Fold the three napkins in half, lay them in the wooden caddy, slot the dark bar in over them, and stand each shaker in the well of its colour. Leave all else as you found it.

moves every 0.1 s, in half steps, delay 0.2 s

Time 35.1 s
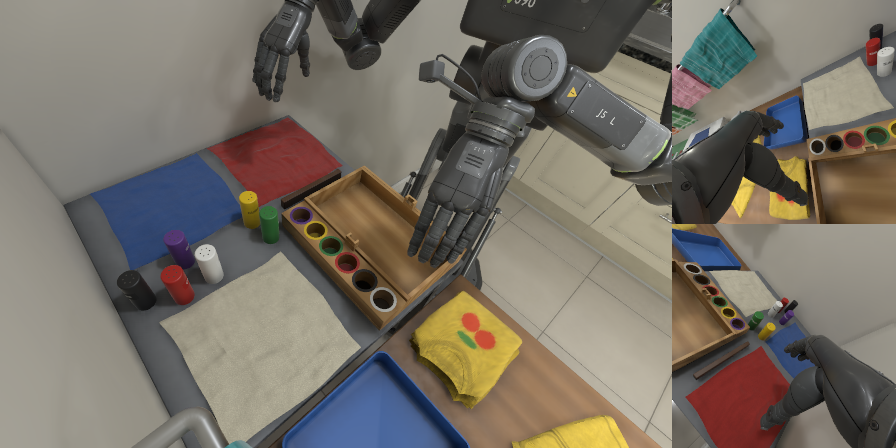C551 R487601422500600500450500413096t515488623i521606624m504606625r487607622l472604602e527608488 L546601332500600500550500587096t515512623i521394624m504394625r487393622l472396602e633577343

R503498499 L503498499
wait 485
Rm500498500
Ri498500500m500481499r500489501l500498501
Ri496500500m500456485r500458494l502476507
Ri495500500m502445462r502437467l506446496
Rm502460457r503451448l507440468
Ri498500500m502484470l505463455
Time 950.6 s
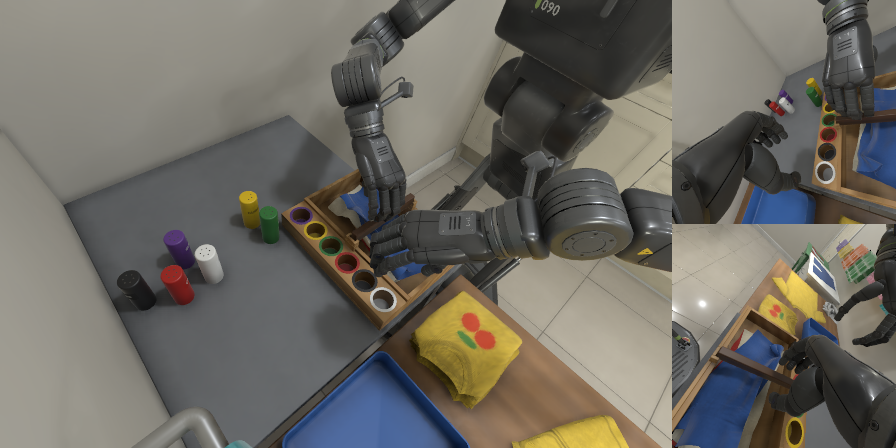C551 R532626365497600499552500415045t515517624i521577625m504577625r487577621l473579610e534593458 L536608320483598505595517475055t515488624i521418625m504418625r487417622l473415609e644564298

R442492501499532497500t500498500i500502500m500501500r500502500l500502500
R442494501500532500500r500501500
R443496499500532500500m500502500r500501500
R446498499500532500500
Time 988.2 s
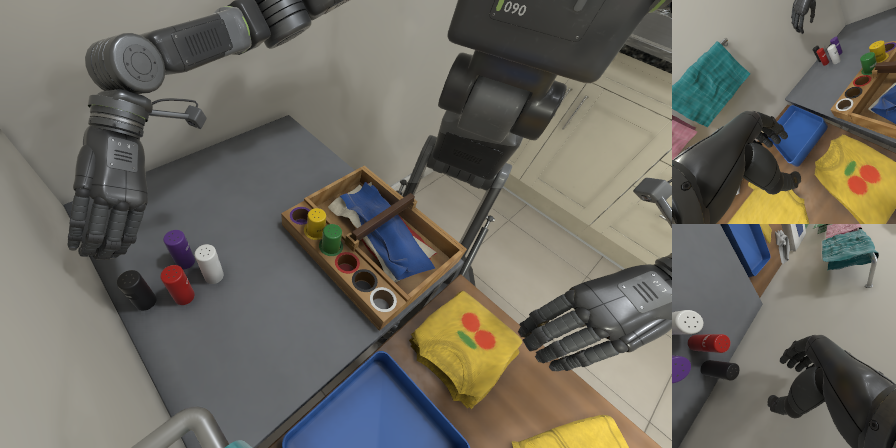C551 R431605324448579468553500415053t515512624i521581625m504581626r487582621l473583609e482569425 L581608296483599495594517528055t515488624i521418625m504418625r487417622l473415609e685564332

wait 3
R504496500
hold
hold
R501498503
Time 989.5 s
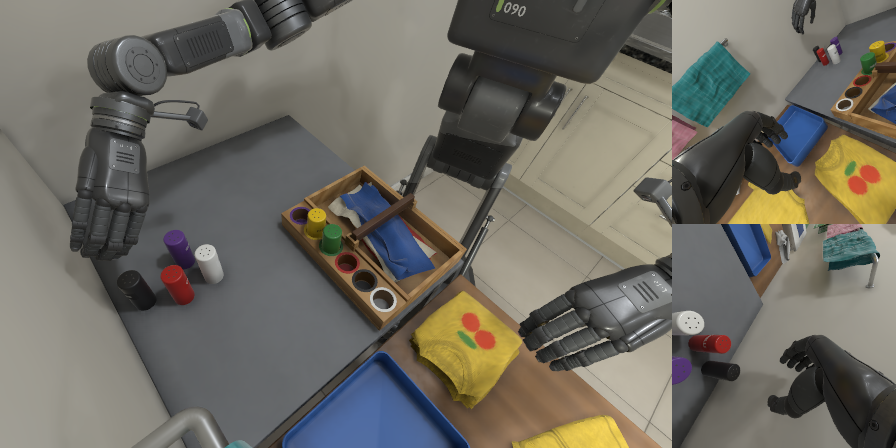C551 R431607324448579468552500415053t515512624i521581625m504581626r487582621l473583609e482569425 L581608296483599495594517528055t515488624i521418625m504418625r487417622l473415609e685564332

R501530503e506542494 Le499522494
R501538503e505550496 Le500526493
R502540501e503552495 Le500528493
R502542501e503554495 L502496501e498530492
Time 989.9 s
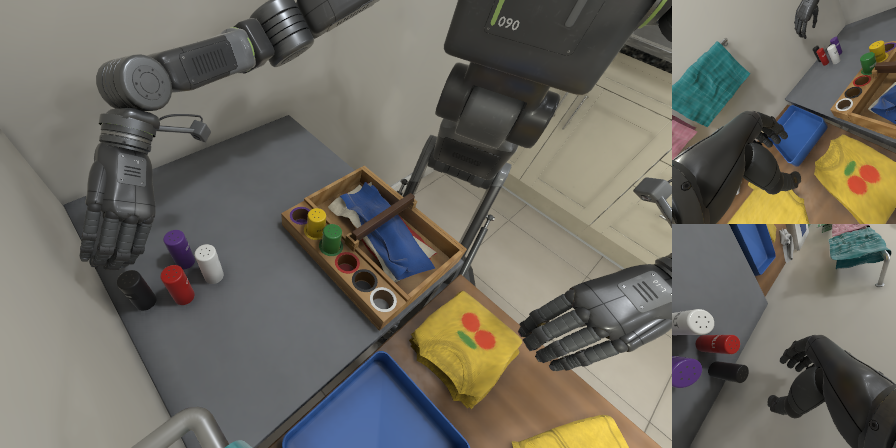C551 R431613324448579468552500415053t515512624i521581625m504581626r487582621l473583609e483577424 L581608296483599495594517528055t515488624i521418625m504418625r487417622l473415609e685568331

R502540501e502552497 Le498528492
R502538501e502550497 Le498528492
R502536501e501548498 Le498526492
R502530501e499544497 Le498524492
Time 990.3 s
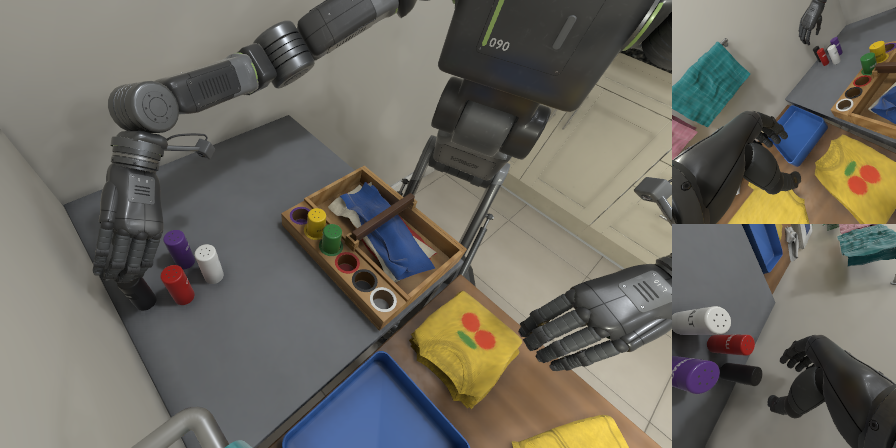C551 R431622324448579468552500415053t515512624i521581625m504581626r487582621l473583609e484587423 L581608296483598495594517528055t515488624i521418625m504418625r487417622l473415609e685574330

R501526503e501538498 L502500501e498520492
R501518503e501530498 Le497516493
R502510501e501518498
Re502510497
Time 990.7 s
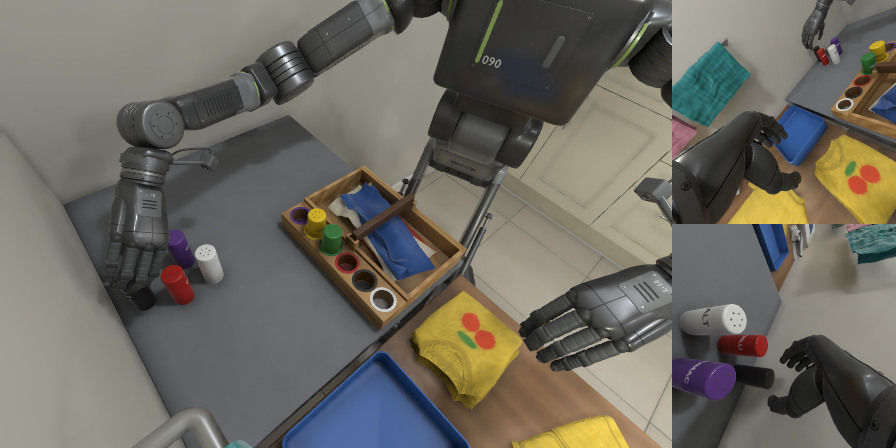C551 R431628324448579468552500415053t515512624i521581625m504581626r487582621l473583609e484596423 L581608296483598495594517528055t515488624i521418625m504418625r487417622l473415609e685579328

L501498503
hold
hold
R499502502
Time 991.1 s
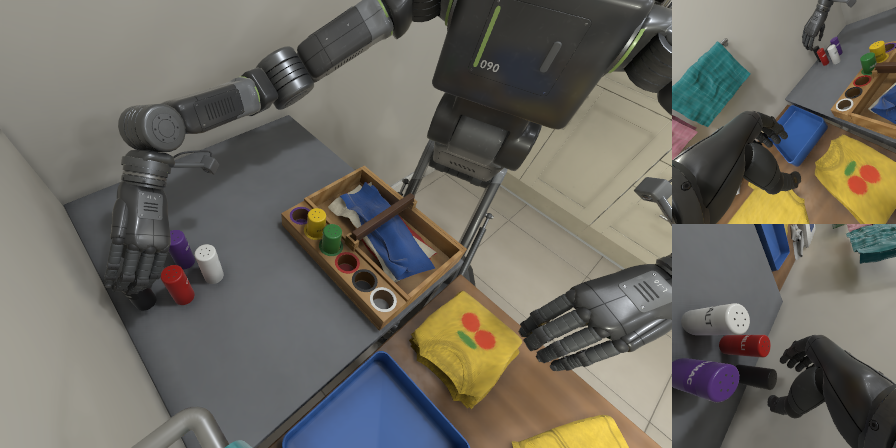C551 R431629324447579468552500415053t515512624i521581625m504581626r487582621l473583609e484599422 L581608296483599495594517528055t515488624i521418625m504418625r487417622l473415609e685580327

R494506501
R491508499
R491510499498502499500t500501500m500499500r500499500
R494512498
R497516501i500499500l500499500
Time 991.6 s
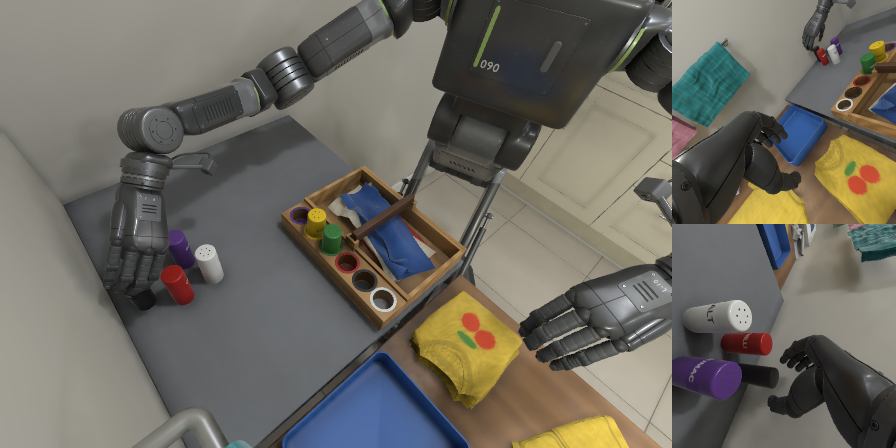C551 R430631324448579468552500415053t515512624i521581625m504581626r487582621l473583609e484599422 L581608296483599495594517528055t515488624i521418625m504418625r487417622l473415609e685580327

R500518500
R500520500t500501500m500499500r500499500
R500518500
R500516500
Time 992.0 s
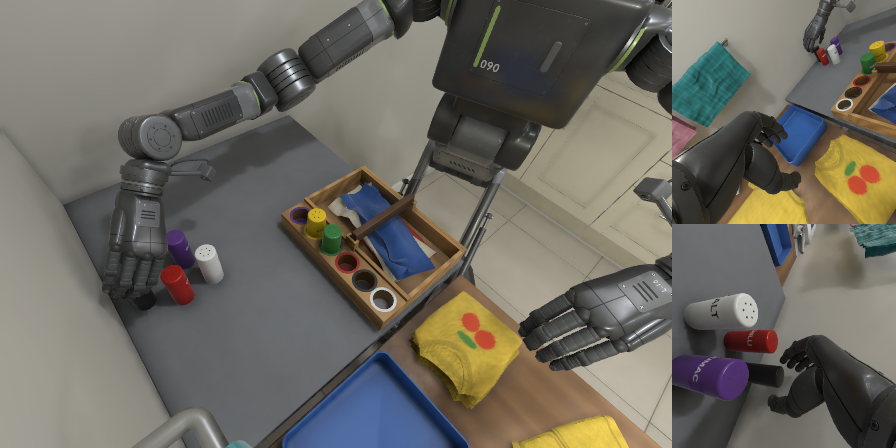C551 R429634324448579468552499414052t515513624i521580625m504581626r487581621l473583609e485599420 L581608296483599495594517528055t515488624i521418625m504418625r487417622l473415609e685580327

R501514503
R502510501
hold
R502500501
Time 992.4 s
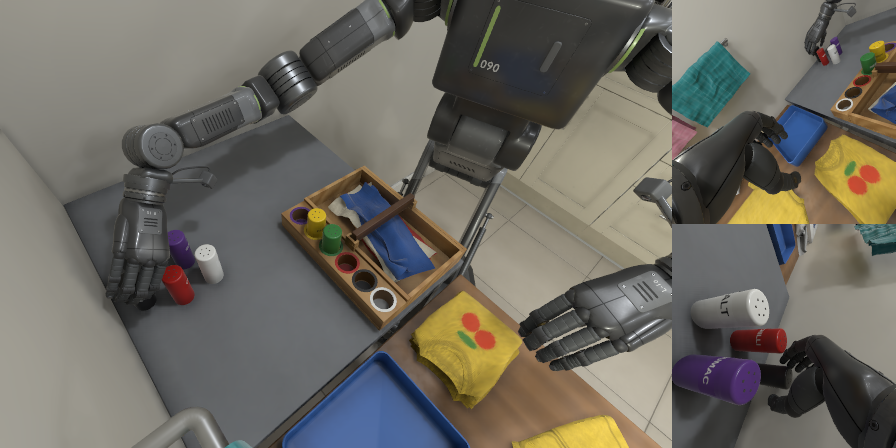C551 R429638324448579468552499414051t515514624i521580625m504580626r487580621l473582609e486600420 L581608296483599495594517528055t515488624i521418625m504418625r487417622l473415609e685580327

hold
Rt500501500m500499500r500497500l500496500
Rt500505500i500497500m500498500
Rt500502500i500498500m500497500r500498500
Rt500503500r500499500
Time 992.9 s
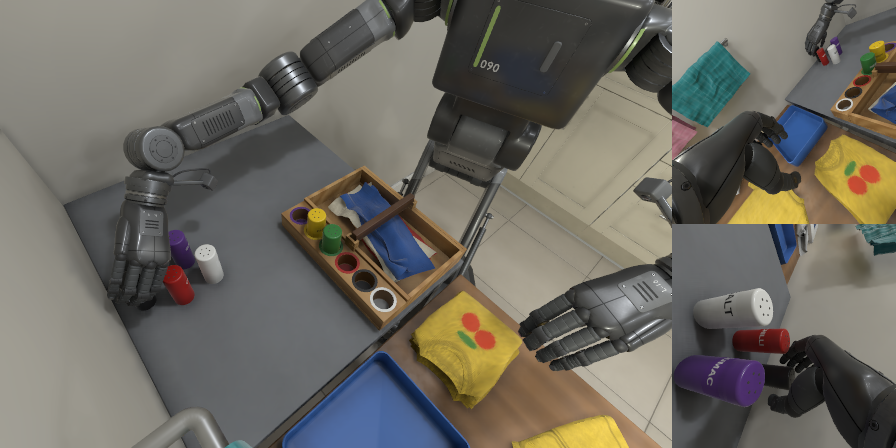C551 R429639324448579468552499414050t515514624i521580625m504579626r487579621l473580609e486600419 L581608296483599495594517528055t515488624i521418625m504418625r487417622l473415609e685580327

Rt501508499i500496499m500497499
Rt500502500i500498500m500499500
Rt500505500i500496500m500497500r500497500l500498500
Rt500499500i500501500m501500500
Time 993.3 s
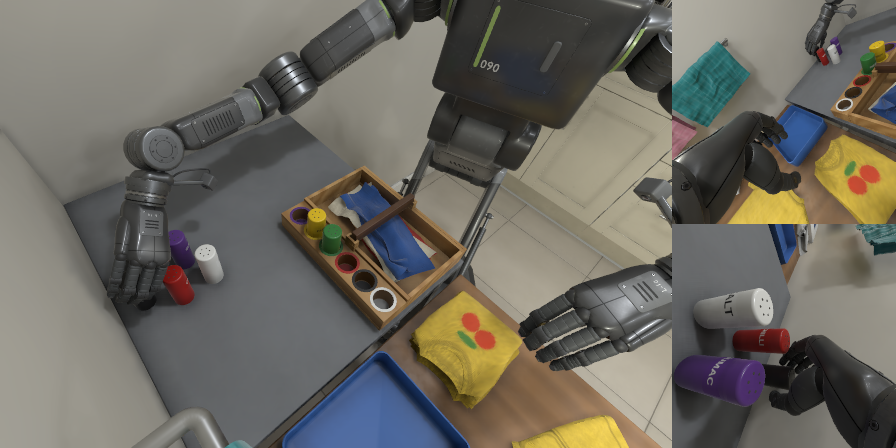C551 R429639324448579468552499414040t515521624i521576625m504576625r487577621l473579609e486600419 L581608296483599495594517528055t515488624i521418625m504418625r487417622l473415609e685580327

Rt500504500i500498500m500499500r500495500l500496500
Rt500501500m500498500r500498500
Ri500499500m500499500r500498500
Rt500507499i500496500m500497500
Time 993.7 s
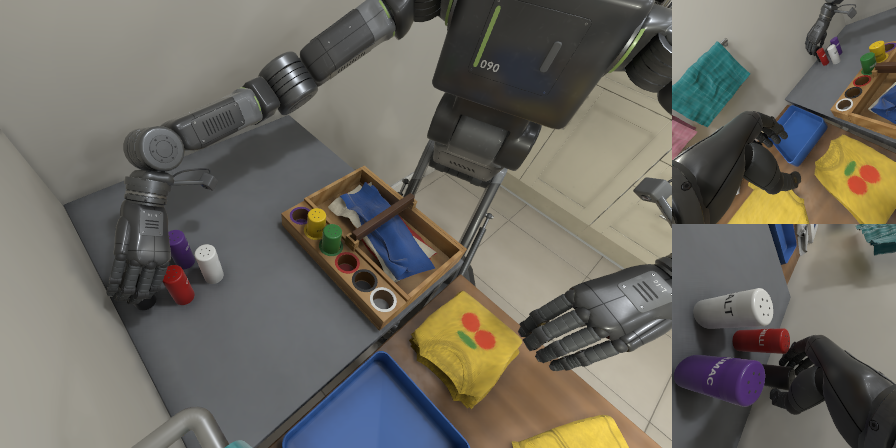C551 R429639324448579468552499414036t515523624i521574625m504575625r487573621l473575609e486600419 L581608296483599495594517528055t515488624i521418625m504418625r487417622l473415609e685580327

Rt500510498i500495499m500497499r500496500l500496500
Rt501512497i499493499m500496499r500496500
hold
Rt501511498i500492499m500495499r500498500l500498500
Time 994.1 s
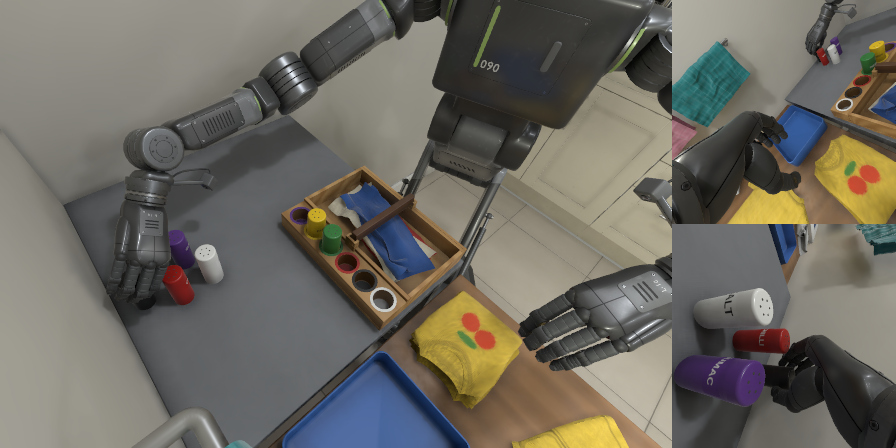C551 R429639324448579468552499414031t515526624i521573625m504572625r488570621l473572609e486600419 L581608296483599495594517528055t515488624i521418625m504418625r487417622l473415609e685580327

hold
Rr500498500l500498500
Rt501512497
hold
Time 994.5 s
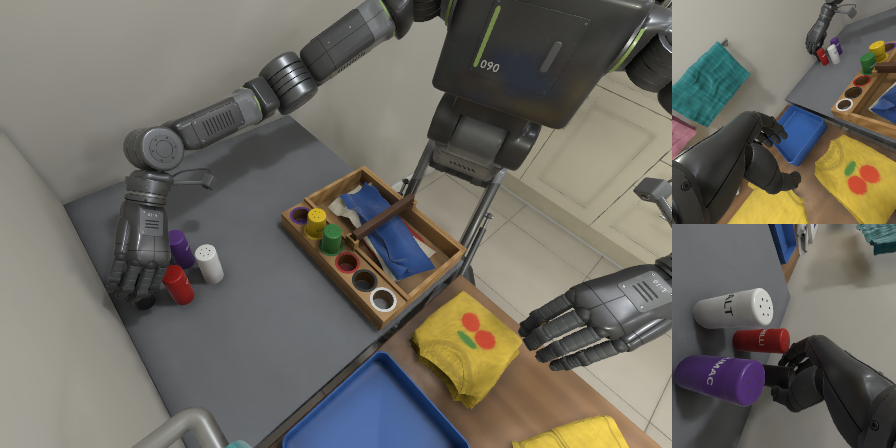C551 R429639324448579468552499414030t515527624i521572625m504572625r488568621l473570609e486600419 L581608296483599495594517528055t515488624i521418625m504418625r487417622l473415609e685580327

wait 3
R502496501
hold
hold
R502494501
R501488503e502492497 L502500501e499498502
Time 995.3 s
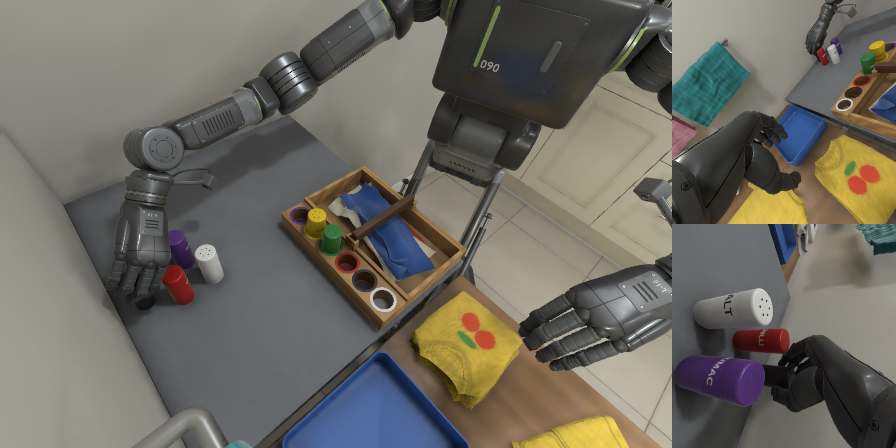C551 R429639324448579468552499414030t516527624i522572625m504572625r488566621l473569609e486600419 L581608296483599495594517528055t515488624i521418625m504418625r487417622l473415609e685580327

R501480503e506484494 Le500492504
R502472501e507474493 Le501484506
R502468501e507468493 Le500480507
R502462501e507460493 Le500478507
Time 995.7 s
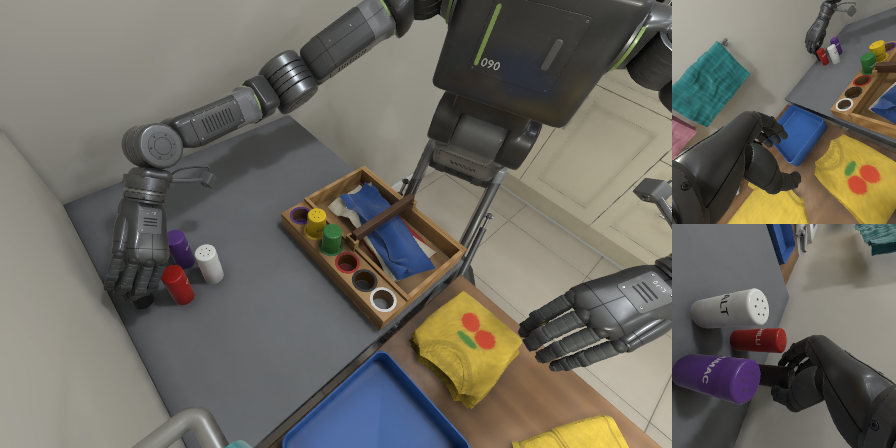C551 R429637324448579468552499414030t516527624i522572625m504572625r488566621l473569609e486599419 L581608296483598495594517528055t515488624i521418625m504418625r487417622l473415609e685579328

R502458501e507456493 Le499474509
R502456501e507454493 Le499474509
R502454501e506454494 Le499474509
R501454503e506454494 Le499474509
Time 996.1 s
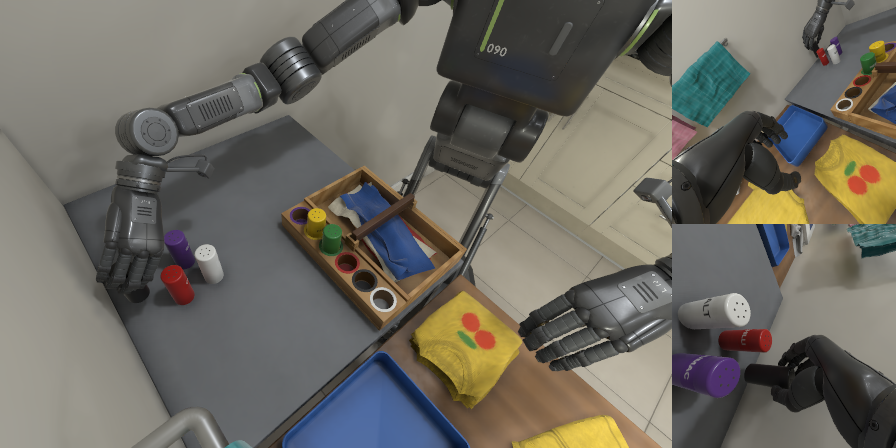C551 R429630323448579468552499414030t516527624i522572625m504572625r488566621l473569609e488591418 L581608296483599495594517528055t515488624i521418625m504418625r487417622l473415609e685575329

R501456503e506454494 Le497472508
R502460504e506456494 Le498472506
R503466502e506464494 L501498503e497476505
R502470501e504470493 Le498480503
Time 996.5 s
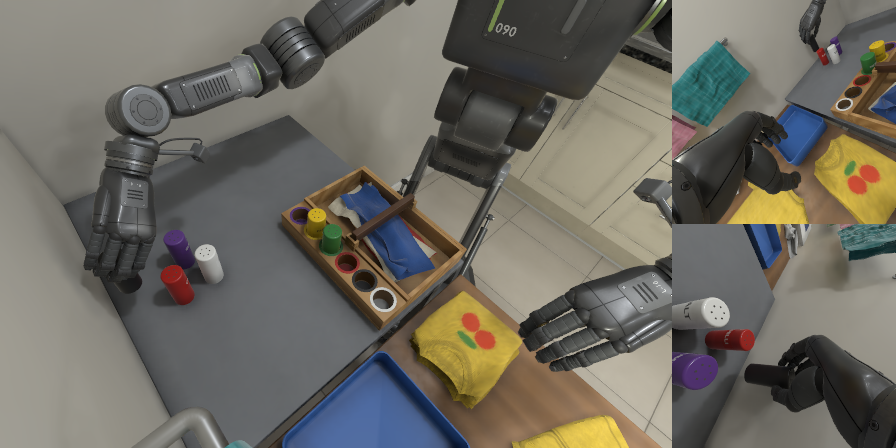C551 R429621324448579468552499414030t516527624i522572625m504572625r488566621l473569609e489582417 L581608296483599495594517528055t515488624i521418625m504418625r487417622l473415609e685569331

R502478501e503478495 Le499488502
R501484503e502486497 L502496501
hold
hold
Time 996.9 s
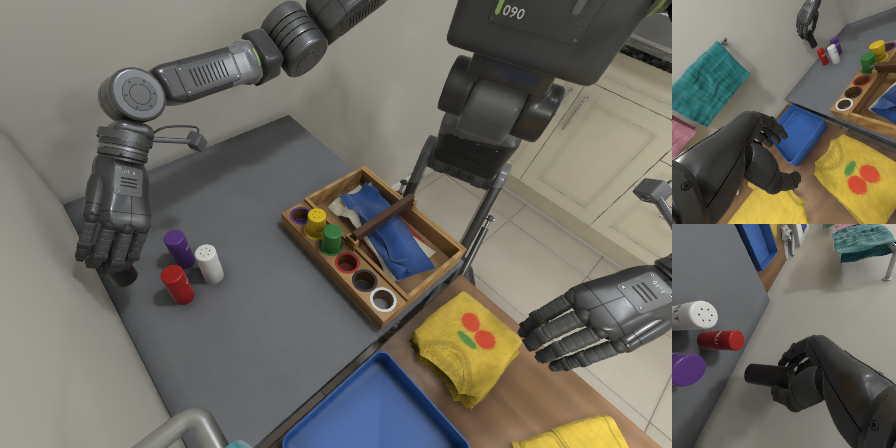C551 R429616323448579468552499414030t516527624i522572625m504572625r488566621l473569609e490576416 L581608296484599495594517528055t515488624i521418625m504418625r487417622l473415609e685565332

hold
R502494501
hold
hold
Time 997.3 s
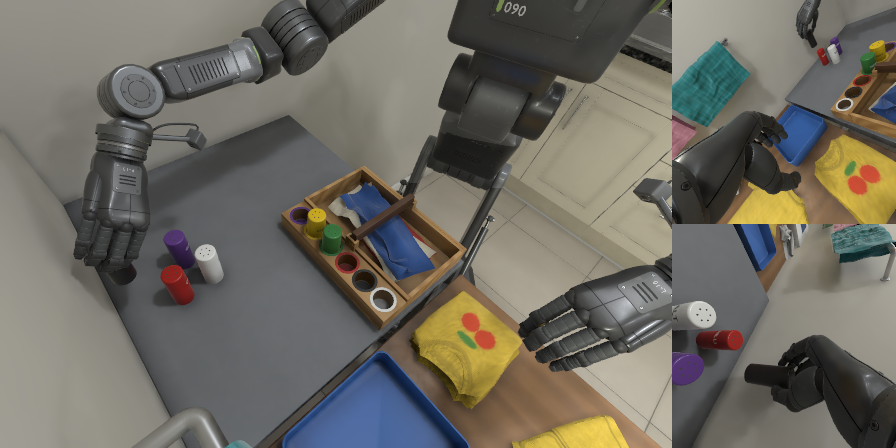C551 R429615324448579468552499414030t516527624i522572625m504572625r488566621l473569609e490576416 L581608296483599495594517528055t515488624i521418625m504418625r487417622l473415609e685564332

R508494503
R518490502
R529488502502502501500
R535486501502504501500
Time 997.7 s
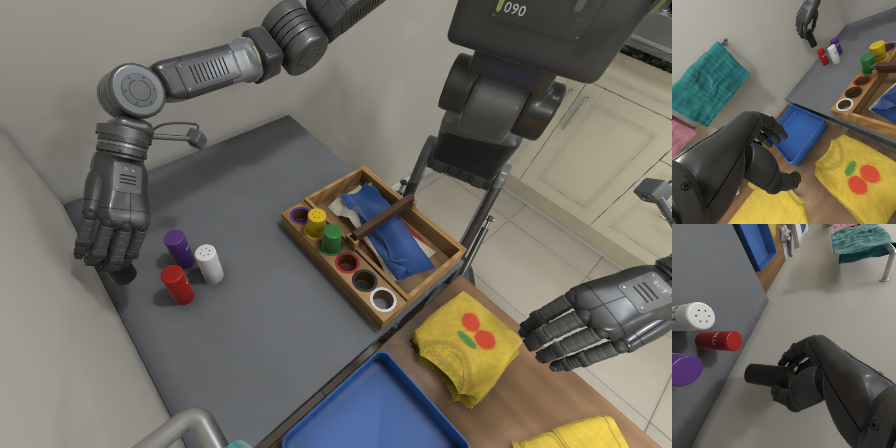C551 R429615323448579468552499414030t516527624i522572625m504572625r488566621l473569609e490576416 L581608296483599495594517528055t515488624i521418625m504418625r487417622l473415609e685564332

R540488500500506500500t500511497i499491498
R546492499499506502500
R553496498499506502500 L501498503
R557496496500508500500
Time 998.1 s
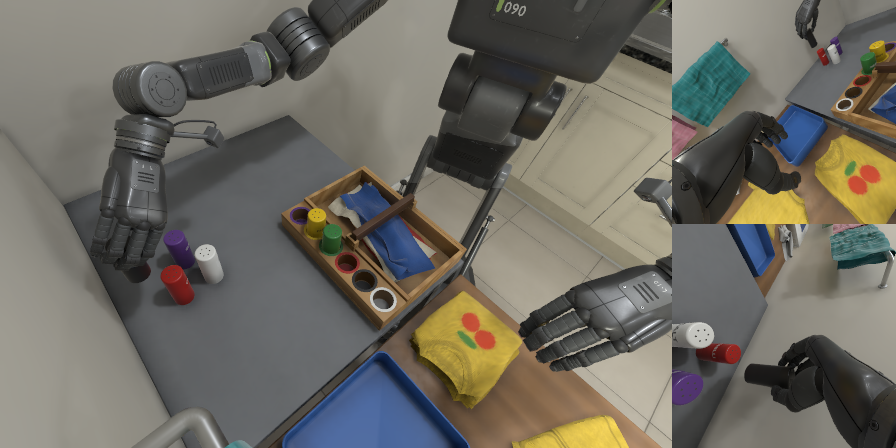C551 R436613323446579470549500413030t515527624i521572625m504572625r488566621l473569609e491581420 L581608296483599495594517528055t515488624i521418625m504418625r487417622l473415609e685564332

R562496497500508500500
R567498495500510500500
R571500496500510500500
R573498494498512499500
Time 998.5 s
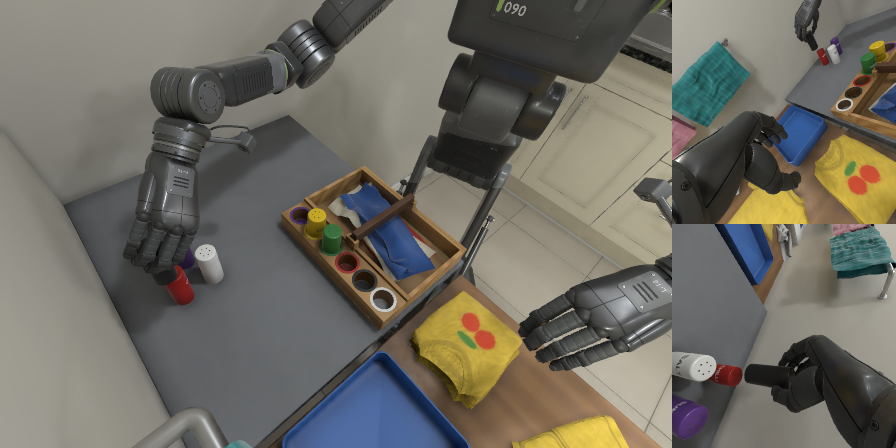C551 R448613323444578473544500410030t515527624i521572625m504572625r488566621l473569609e494587424 L581608296483599495594517528055t515488624i521418625m504418625r487417622l473415609e685564332

R576498496498512499500
R578500497500514500500
R581500500500514500500
R583500501500514500500e547534490
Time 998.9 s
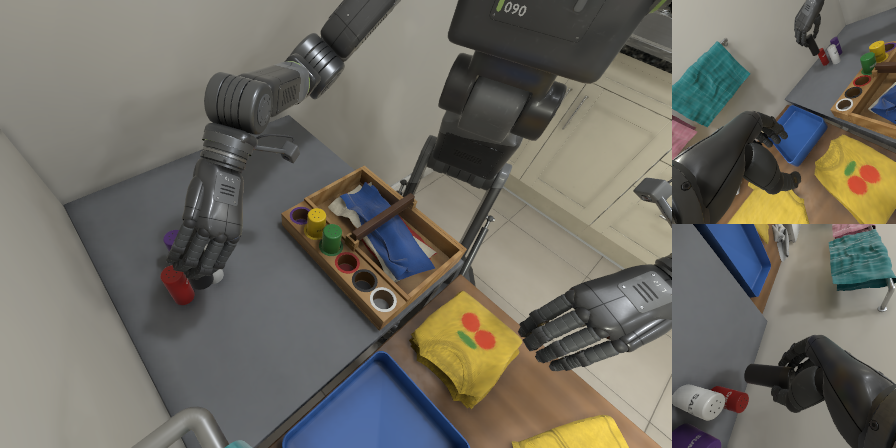C551 R462613322443579477537500407030t515527624i521572625m504572625r488566621l473569609e499593426 L581608296483599495594517528055t515488624i521418625m504418625r487417622l473415609e685564332

R583502503500514500500
R582502505500514500500
R583504508500516500500
R583506511500516500500
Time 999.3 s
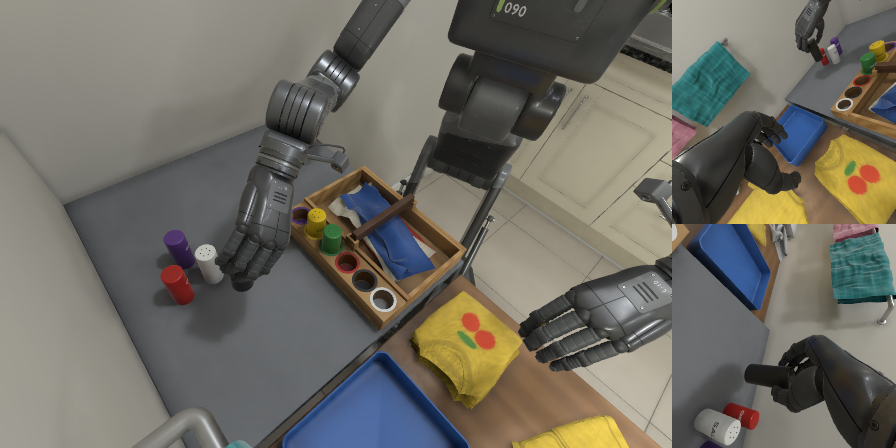C551 R479614322440579483527500404030t515527624i521572625m504572625r488566621l473569609e508600425 L581608296483599495594517528055t515488624i521418625m504418625r487417622l473415609e685565332

R581510514501516498500e543520496
R579510515500516500500e522510500
R574514514502516501500e507502500
R574516514500514500500e509504496
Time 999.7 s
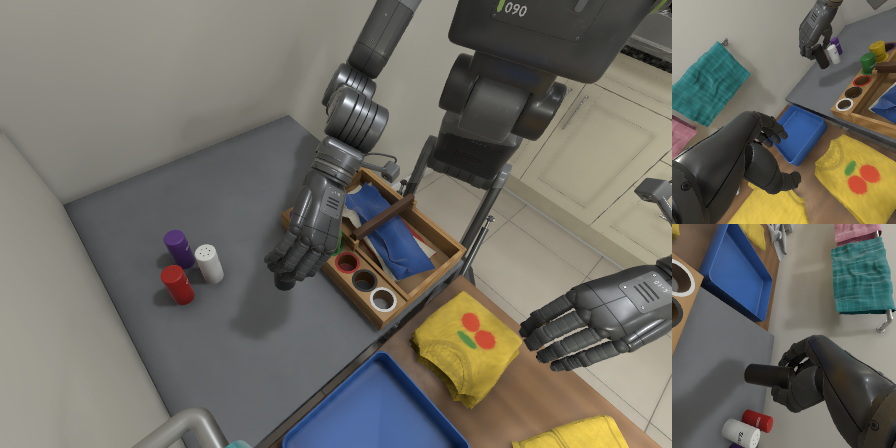C551 R495615324439579490516500401030t515527624i521572625m504572625r488566621l473569609e518605424 L581608296483598495594517528055t515488624i521418625m504418625r487417622l473415609e685565332

R571514515500514500500e506502494
R569516515500514500500e498496492
R561514515500512500500e495492490
R554514516501512498500e499494487
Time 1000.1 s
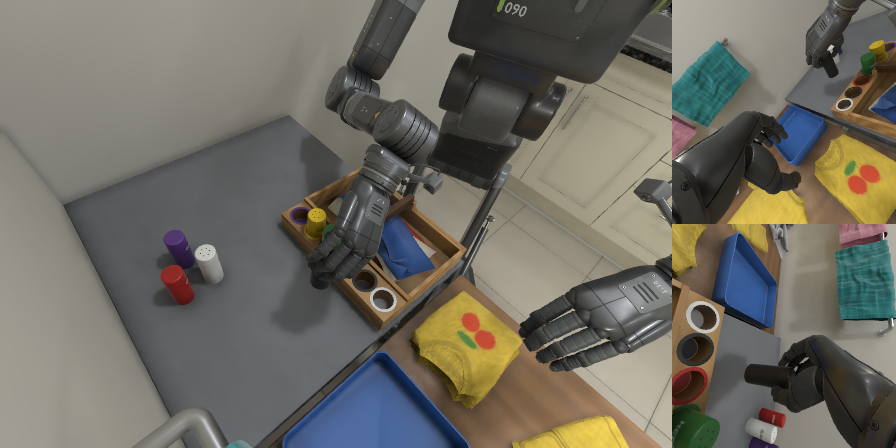C551 R510619327438578496506500400030t515527624i521572625m504572625r488566621l473569609e519606424 L581608296483599495594517528055t515488624i521418625m504418625r487417622l473415609e685565332

R551516516501510498500e509500489
R548514514500510500500
R541514514500508500500
R535516513500508500500
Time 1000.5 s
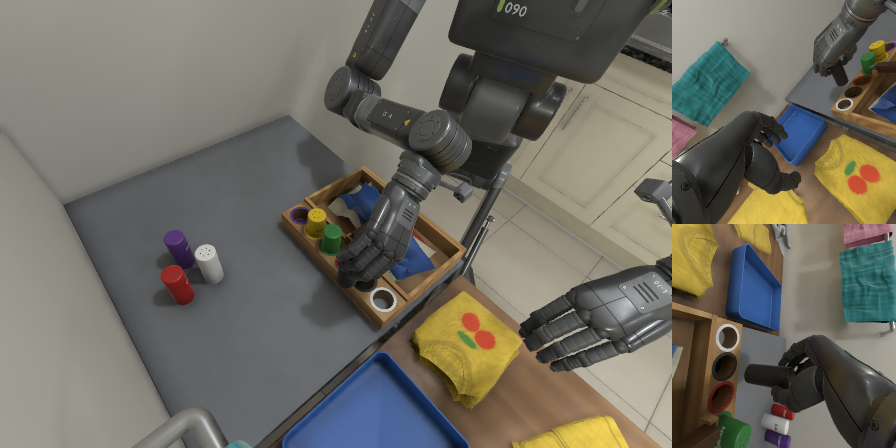C551 R521622329438579501498500400030t515527624i521572625m504572625r488566621l473569609e519605422 L581608296483599495594517528055t515488624i521418625m504418625r487417622l473415609e685565332

R530516512
R526514512500504500500
R516508508500504500500
hold
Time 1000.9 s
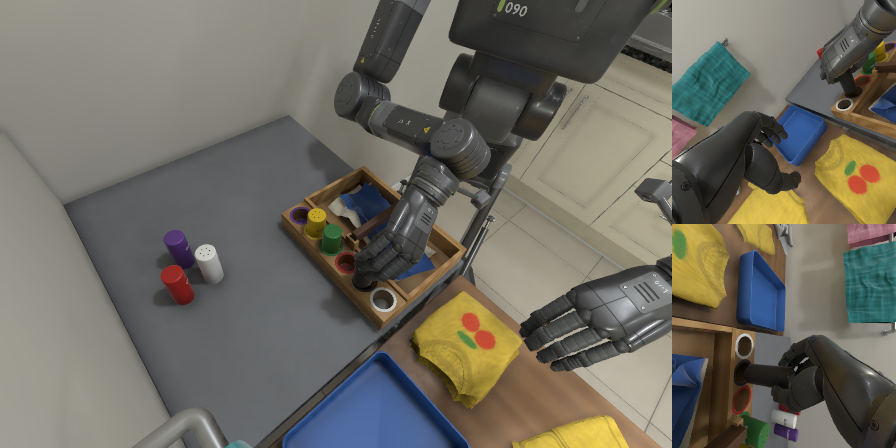C551 R528626332438578504494500400030t515527624i521572625m504572625r488566621l473569609e525607421 L582608296483598495594517528055t515488624i521418625m504418625r487417622l473415609e685565332

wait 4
R498498503
hold
hold
R498498503
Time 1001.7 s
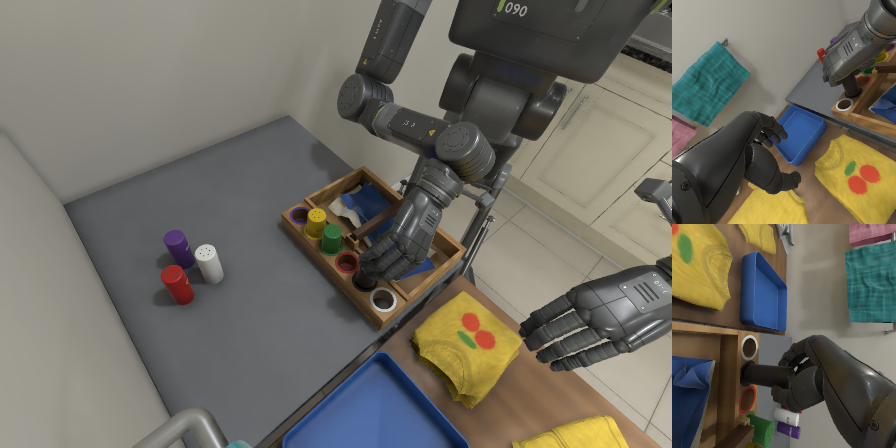C551 R530627332438578505492500400030t515527624i521572625m504572625r488566621l473569609e527608421 L581608296483598495594517528055t515488624i521418625m504418625r487417622l473415609e685565332

hold
R496500502
hold
R498502503
R500504504
R500506504
